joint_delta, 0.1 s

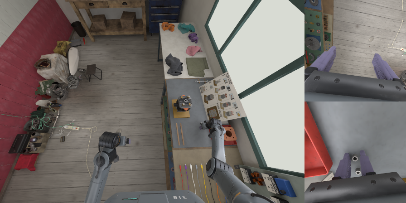R joints 5 11 30 55 -16 -64 -17, 365 -483 24, 0 0 -100, 0 100 0, 26. L joints -29 7 -11 135 1 -105 12, 251 200 288, 0 0 -100, 0 100 0, 94. Torso joints 778. Base. Head -2 66. Camera 219 -2 1008, 40 -1 -92, -3 -100 0

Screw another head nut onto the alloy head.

R500500500500499500499474 B500500500
